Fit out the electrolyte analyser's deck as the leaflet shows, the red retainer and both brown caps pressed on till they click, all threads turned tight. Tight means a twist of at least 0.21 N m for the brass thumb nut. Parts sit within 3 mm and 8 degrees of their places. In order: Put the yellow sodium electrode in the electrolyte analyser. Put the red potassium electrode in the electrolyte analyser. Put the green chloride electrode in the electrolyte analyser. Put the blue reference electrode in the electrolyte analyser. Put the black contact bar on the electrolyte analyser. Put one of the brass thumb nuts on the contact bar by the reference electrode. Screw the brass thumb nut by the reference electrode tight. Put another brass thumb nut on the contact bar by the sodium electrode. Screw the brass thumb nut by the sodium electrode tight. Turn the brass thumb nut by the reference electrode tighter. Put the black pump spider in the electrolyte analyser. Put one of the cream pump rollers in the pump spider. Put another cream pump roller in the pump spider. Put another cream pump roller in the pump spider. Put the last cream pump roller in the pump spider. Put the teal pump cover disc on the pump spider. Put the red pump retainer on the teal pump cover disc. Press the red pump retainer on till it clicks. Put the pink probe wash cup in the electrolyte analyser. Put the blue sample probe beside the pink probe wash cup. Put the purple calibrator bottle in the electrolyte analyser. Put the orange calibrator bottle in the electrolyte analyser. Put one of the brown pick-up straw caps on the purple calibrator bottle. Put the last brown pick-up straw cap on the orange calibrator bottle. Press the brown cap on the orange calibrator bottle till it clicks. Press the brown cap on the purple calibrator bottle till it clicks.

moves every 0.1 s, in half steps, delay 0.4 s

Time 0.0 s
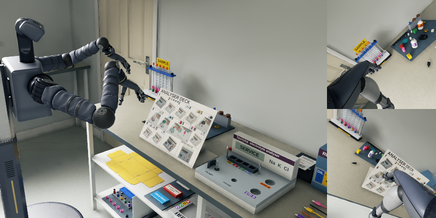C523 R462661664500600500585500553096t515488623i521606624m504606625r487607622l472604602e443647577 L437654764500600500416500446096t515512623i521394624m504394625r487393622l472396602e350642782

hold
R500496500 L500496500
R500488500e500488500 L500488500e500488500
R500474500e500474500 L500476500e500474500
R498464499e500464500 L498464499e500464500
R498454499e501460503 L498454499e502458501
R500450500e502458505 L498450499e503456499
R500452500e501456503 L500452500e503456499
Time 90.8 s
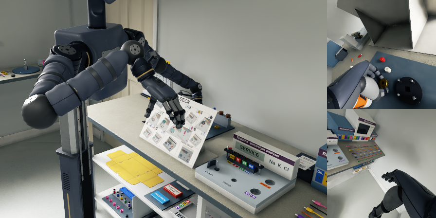C523 R505606491500600500590500455096t515488623i521606624m504606625r487607622l472604602e421592463 L555715712500600500482500598013t515474625i516436625m506457574r490460565l478461559e496624707

L502452467498494499500m500500497r500500497l500500498
L502456461500494500500i503520493m500500497r500500497l500500498
L500466466500496500500
L500482479m500500497r500499498l500499498
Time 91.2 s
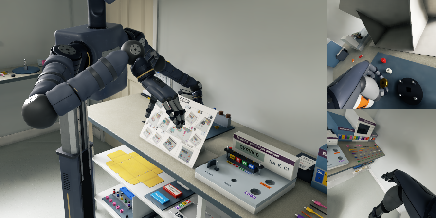C523 R505606491500600500590500455096t515488623i521606624m504606625r487607622l472604602e421591463 L555712711500600500482500598012t515473624i516436625m506456570r490460561l479460556e495622709

hold
hold
Lm500499498r499499499l500499499
B500500499
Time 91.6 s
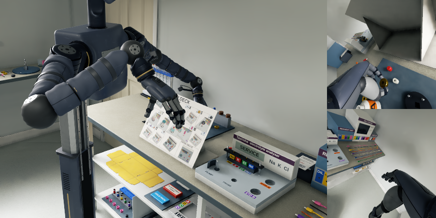C523 R505606491500600500590500455096t515488623i521606624m504606625r487607622l472604602e421591463 L555703704500600500478500598012t515473624i516436625m506456566r490460559l479460553e489613716

B500500491
Lr500499499l500500499 B500500477
R499500498 L501498498 B500500459
R497500495 L501498496 B500500445
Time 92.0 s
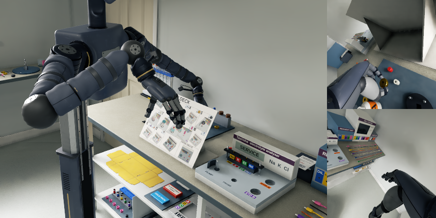C523 R505606491500600500590500455096t515488623i521606624m504606625r487607622l472604602e421591463 L555703704500600500478500598012t515473624i516436625m506456563r490459557l478459552e489613717

L501498494 B500500435
B500500431
R496500499 B500500431
B500500436
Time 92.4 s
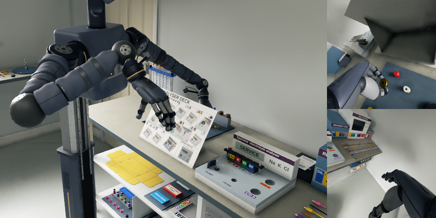C523 R496606485500600500586500448096t515488623i521606624m504606625r487607622l472604602e412591463 L563704693500600500486500599012t515473624i516436625m506455563r490458556l478458551e496613713

B500500445
R502500502 B500500458
L500500502 B500500473
L500500504
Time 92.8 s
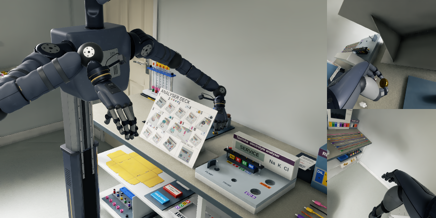C523 R470606472500600500573500432096t515488623i521606624m504606625r487607622l472604602e384591469 L579703662500600500506500600012t515473624i516436625m506455563r490458556l478458551e517613696

R504500502
L500500504
hold
hold
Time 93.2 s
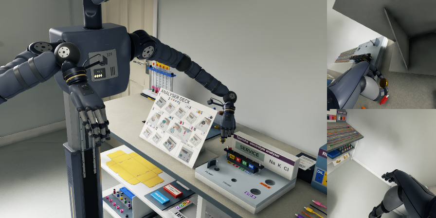C523 R456606468500600500566500425096t515488623i521606624m504606625r487607622l472604602e367591475 L584703645500600500517500599012t515473624i516436625m506455563r490458556l478458551e528613683

hold
E503500
E521499
E551498
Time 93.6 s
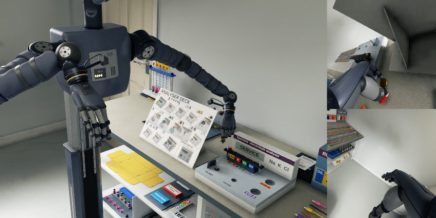C523 R457606469500600500566500424096t515488623i521606624m504606625r487607622l472604602e367591475 L584704646500600500517500599012t515473624i516436625m506455563r490458556l478458551e528613683

E583498
E602497
E602497
E581498
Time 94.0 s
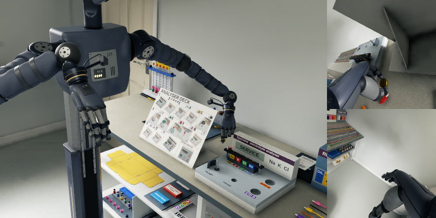C523 R456606469500600500566500424096t515488623i521606624m504606625r487607622l472604602e367591475 L584703646500600500517500599012t515473624i516436625m506455563r490458556l478458551e528613683

hold
hold
hold
hold
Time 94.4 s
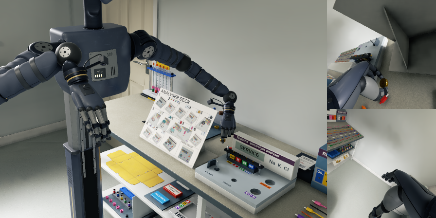C523 R456606469500600500566500424096t515488623i521606624m504606625r487607622l472604602e367591475 L584703646500600500517500599012t515473624i516436625m506455563r490458556l478458551e528613683

hold
hold
hold
L507478495500498500500
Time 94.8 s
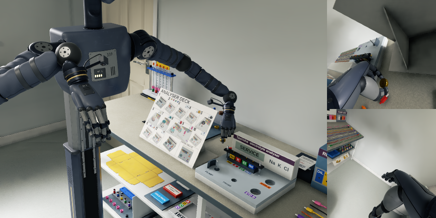C523 R456606469500600500566500424096t515488623i521606624m504606625r487607622l472604602e367591475 L584703646500600500517500599012t515473624i516436625m506455563r490458556l478458551e528613683

L516454490
L526430484500496500500
L533412479500494500500
L541396472500490500500i502519493r500499500e523432507
L545392465500488500500e523436503
L546422458500488500500e529454488
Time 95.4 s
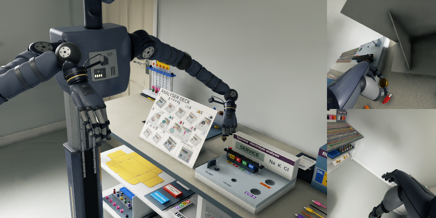C523 R456606469500600500566500424096t515488623i521606624m504606625r487607622l472604602e367591475 L586699645500600500516500599012t515473624i516436625m506455563r490458556l478458551e529610684

L545458456500486500500e535468475
L548474455500484500500e539474468
L545482456500484500500e528492472
L542490454500482500500e518526473
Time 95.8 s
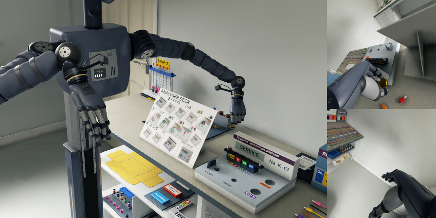C523 R456606469500600500566500424096t515488623i521606624m504606625r487607622l472604602e367592475 L594678639501600500509500600012t516473624i515436625m506455563r490457556l478458551e533597686

L534498450500482500500e508548475
L534498447498482499500e507554472
L535498439499480497500e508556466
L537500411501472498500e512554454
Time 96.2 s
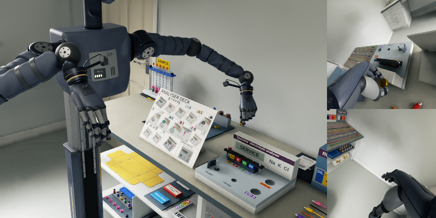C523 R456606468500600500566500424096t515488623i521606624m504606625r487607622l472604602e367592475 L604671629500600500499500600012t516473624i515436625m506455563r490457556l478458551e540592680

L535500383501464498500
L524498369501462498500
L511502369501464498500
L497528382498472499500
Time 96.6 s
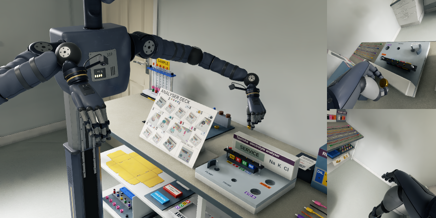C523 R456606469500600500566500425096t515488623i521606624m504606625r487607622l472604602e367592475 L611671619500600500485500599012t516473624i515436625m506455563r490457556l478458551e542603674

L488552400498478499500
L485560427500484500500
L488552449499490497500
L492540471499496497500
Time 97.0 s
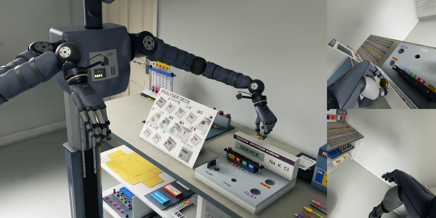C523 R456606468500600500566500424096t515488623i521606624m504606625r487607622l472604602e367591475 L617672593500600501460499592012t516473624i515436625m506455563r490457556l478458551e546611661

L495526488
L496510498
L497504501500500500500
hold
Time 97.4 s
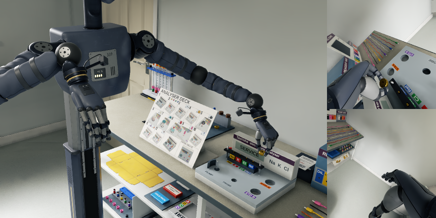C523 R456606468500600500566500424096t515488623i521606624m504606625r487607622l472604602e367591475 L615683576500600501449499586012t516473624i515436625m506455563r490457556l478458551e546620650

hold
hold
L501500498501500503500
L501502498500500504500
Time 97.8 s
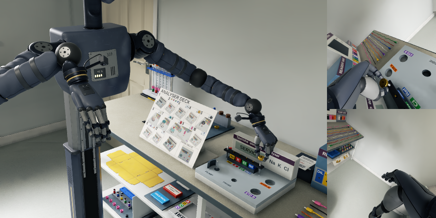C523 R456606469500600500566500424096t515488623i521606624m504606625r487607622l472604602e367591475 L614686574500600501448500586012t516473625i515436625m506455563r490457556l478458551e546622648

L501506498
L500510500
L500512500
L499512502t500479493i503519494
L498510499
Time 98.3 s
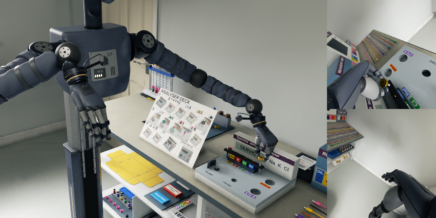C523 R456606469500600500566500424096t515488623i521606624m504606625r487607622l472604602e367591475 L614687574498600501448499586012t516473624i515436625m506455563r490457556l478458551e546622647

L500510500
L500510500
L500510500
L500510500
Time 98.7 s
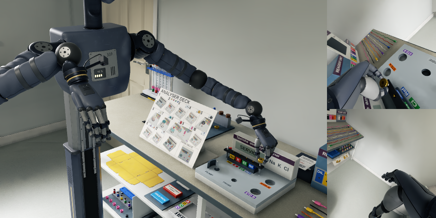C523 R456606469500600500566500424096t515488623i521606624m504606625r487607622l472604602e367591475 L614689574498600501448499586012t515472624i515436625m506455563r490457556l478458551e546623646

L500508500t501481494i503521493
L500504500
hold
hold
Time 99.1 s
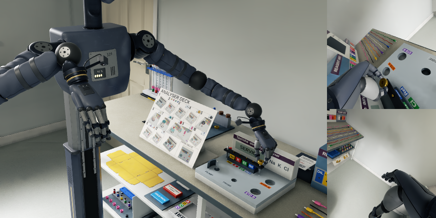C523 R456606469500600500566500424096t515488623i521606624m504606625r487607622l472604602e367591475 L614692574498600501448499586011t515472624i515435626m506455563r490457556l478458551e545624645

Lt501489497i502511497
Lt500499500i500501500
L500498500t500501500i500499500
Lt500502500i500497500
L502502496t500503500i500497500
L504504493t500506500i500492500m500500502r500501502l500501501
L505504491t500515500i500486500m500501506r500503503l500501504
L505502491499500497500t500524499i500479500m500502507r500503504l500501503
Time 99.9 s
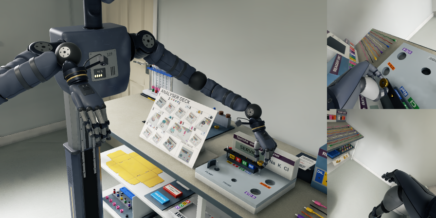C523 R456606469500600500566500424096t515488623i521606624m504606625r487607622l472604602e367591475 L614692574498600500448499586014t515474625i515434626m506455563r490457556l478458551e545625644

L503500490t500522499i500480499m500501507r500501506l501501505
L502500492t500512499i500487499m500500505r500500505
L504502493t500503500m500499504r500500504l500500503
L506502492l500500502
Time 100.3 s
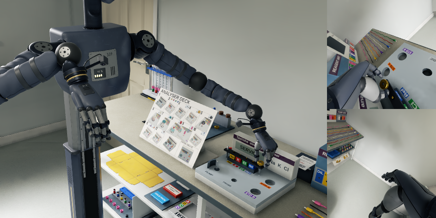C523 R456606469500600500566500424096t515488623i521606624m504606625r487607622l472604602e367591475 L615693573498600500448499586026t515482625i515426626m506456565r490458558l478459552e545625643

L515500488r500500502l501501502
L528500485l501500501
L530500481l500500501
L523500481l500500501
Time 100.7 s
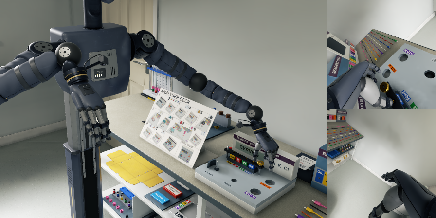C523 R456606469500600500566500424096t515488623i521606624m504606625r487607622l472604602e367591475 L615693571499600500448500586055t515502624i515406625m506457573r490460564l478460557e546625641

L517498475
L509498469t501494501
L499498466t503493501
L490498466t506492502
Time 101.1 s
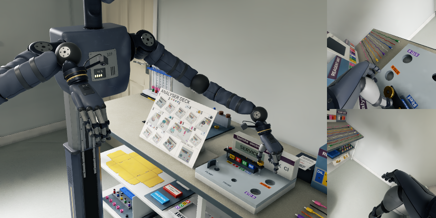C523 R456606469500600500566500424096t515488623i521606624m504606625r487607622l472604602e367591475 L620693568499600500448499586057t515503624i515406625m506456574r490460566l479461559e547625633

L479498471t510492502
L470500480t514494502
R494500499 L467502499500498500500t517499501
L472504515t516505500
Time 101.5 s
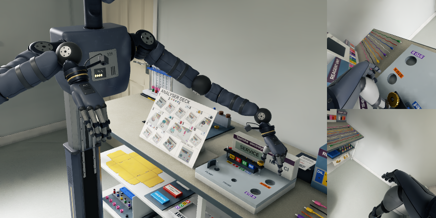C523 R457606469500600500566500425096t515488623i521606624m504606625r487607622l472604602e367591475 L623693564500600500449499586059t507505623i515406625m506456574r490460566l479461560e548624626

L485502526t509507500
L495502527t501506500
R506500501 L505502525t495505500
L512500520t492504499
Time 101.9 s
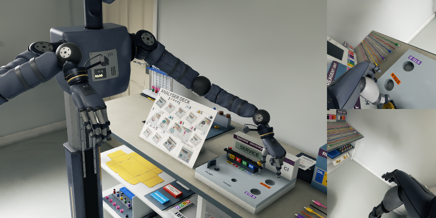C523 R456606468500600500565500424096t515488623i521606624m504606625r487607622l472604602e367591475 L619693560500600500449500586046t515492625i515406625m506456574r490460566l479461560e547625628

R499500497 L520500513t490503499
L526500506t488500499
L526498498t487496500
L527498487t487493500
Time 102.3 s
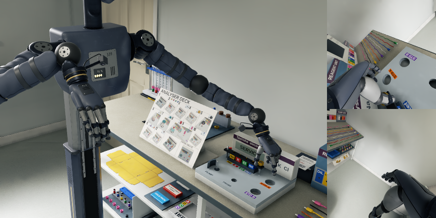C523 R456606469500600500566500424096t515488623i521606624m504606625r487607622l472604602e367591475 L617693565500600500449500586053t525499625i515406625m506456574r490460566l479461560e546626634

L518498473t492493500
L507498470t497494501
L494498472t501496501
L486498479t505497501
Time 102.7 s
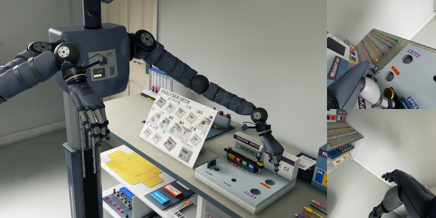C523 R456606469500600500566500425096t515488623i521606624m504606625r487607622l472604602e367591475 L620694567500600500448499585060t517506623i515406625m506456574r490460566l479461560e547625631

L480500487t508498501
L475500492t511501501
L473502500t514504501
L473504509t516509501
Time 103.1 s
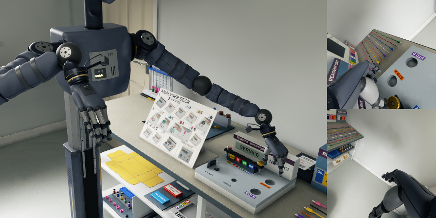C523 R457606468500600500566500425096t515488623i521606624m504606625r487607622l472604602e367591475 L623694562500600500449500586054t505500623i515406625m506456574r490460566l479461560e548624625

L477504522t513513500
L487504529t508516499
L502502530t501514498
R504498505 L511502526t498509498
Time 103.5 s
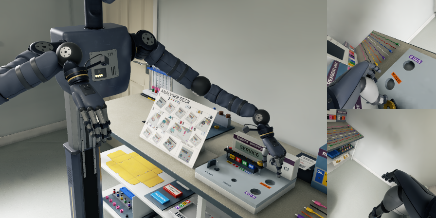C523 R457606468500600500566500424096t515488623i521606624m504606625r487607622l472604602e367591475 L620693560500600500449501586043t508489624i515406625m506456574r490460566l479461560e547625628

Lt496505499
R499502497 Lt494500500
Lt494495501
Lt495493501
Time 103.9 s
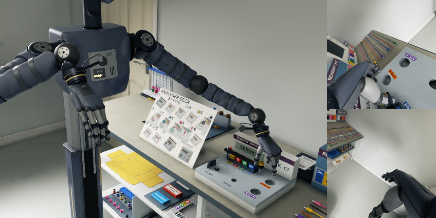C523 R456606468500600500566500424096t515488623i521606624m504606625r487607622l472604602e367591475 L617693565500600500449500586057t523503624i515406625m506456574r490460566l479461560e546626634

L503498499t496492501
L513498500t497492501
L521498499t497492501
L524498492t496491501
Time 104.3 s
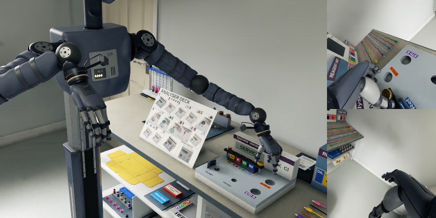C523 R456606468500600500566500425096t515488623i521606624m504606625r487607622l472604602e367591475 L618694567500600500448500586061t518507623i515406625m506456574r490460566l479461560e546626634

L523498482t497490501
L515498474t499489501
L506498471t503489501
L494498472t505491502
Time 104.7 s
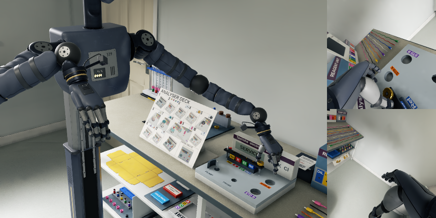C523 R456606469500600500566500425096t515488623i521606624m504606625r487607622l472604602e367591475 L619694567500600500448500586059t516506624i515406625m506456574r490460566l479461560e547626633

L486498475t507495502
L478500482t509499501
L473502491t509503500e499504524
L475502505t508506500e498504535
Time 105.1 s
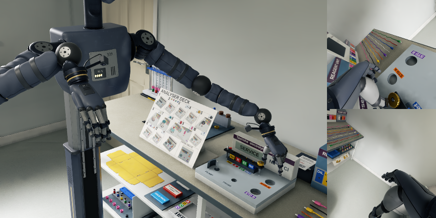C523 R456606469500600500566500425096t515488623i521606624m504606625r487607622l472604602e367591475 L623694564500600500449500586053t508499624i515406625m506456574r490460566l479461560e548624626

L479502514t505508500
R501498503 L486502522t502509499
L494502526t499510499
L503500524t496508499
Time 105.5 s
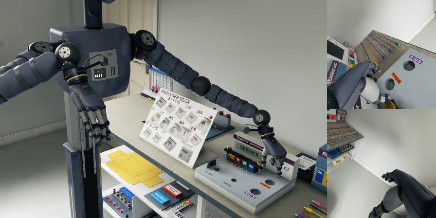C523 R456606468500600500566500424096t515488623i521606624m504606625r487607622l472604602e367591475 L620693560500600500449500586045t513491625i515406625m506456574r490460566l479461560e548625627

L513500522t494508499
L522500518t492506499
L527498509t490502499
L526498498t490498499
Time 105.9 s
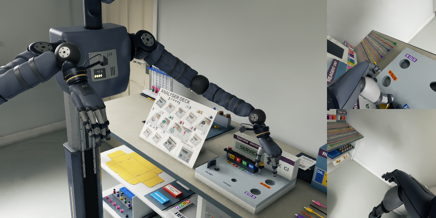C523 R456606468500600500565500424096t515488623i521606624m504606625r487607622l472604602e367592475 L616694563500600500449500586051t522497625i515406625m506456574r490460566l479461560e547626634

L522498487t491494500
L516496477t494493500
L506498471t498493501
L495498470t502494501
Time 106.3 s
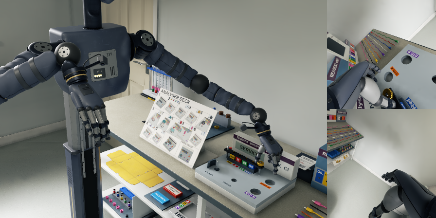C523 R456606469500600500566500425096t515488623i521606624m504606625r487607622l472604602e367592475 L619694567500600500448500586063t519509623i515406625m506456574r490460566l479461560e547625633

L485498472t505495501
L479500480t509495502
L473500491t513498502
L470502501t516502502
